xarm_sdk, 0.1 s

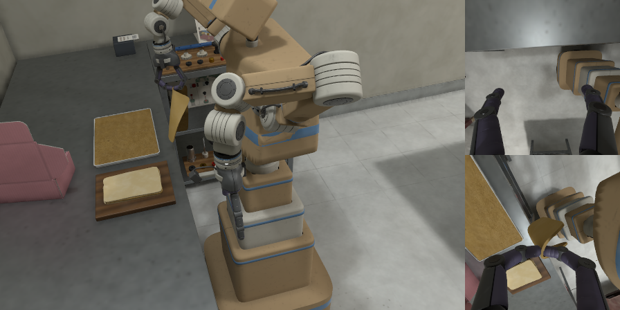R 266 -161 230, -9 4 -100, -89 45 10, 0, tips 0 -10 130, 0 7 132. L 213 459 215, 0 0 -100, 0 -100 0, 126, tips 0 75 146, 0 -74 147. Base. Camera 342 1142 904, -16 -78 -60, -97 24 -6
right.set_servo_cartesian([266.2, -161.3, 230.1, 174.5, -0.3, -116.8])
right.set_gripper_position(0)
right.move_thumb(0.0, -9.5, 130.3)
right.move_index(0.0, 6.9, 131.5)
left.set_servo_cartesian([213.0, 459.3, 215.4, 179.9, 0.1, 0.0])
left.set_gripper_position(850)
left.move_thumb(0.0, 74.6, 146.0)
left.move_index(0.0, -74.1, 146.5)
base.move(0.0, 0.0, 0.0)

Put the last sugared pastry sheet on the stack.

right.set_servo_cartesian([256.2, -137.8, 229.1, 172.2, -0.1, -119.7])
right.move_thumb(0.0, -1.8, 125.5)
right.move_index(0.0, -6.0, 123.6)
left.set_servo_cartesian([212.9, 459.1, 215.3, 180.0, 0.2, 0.0])
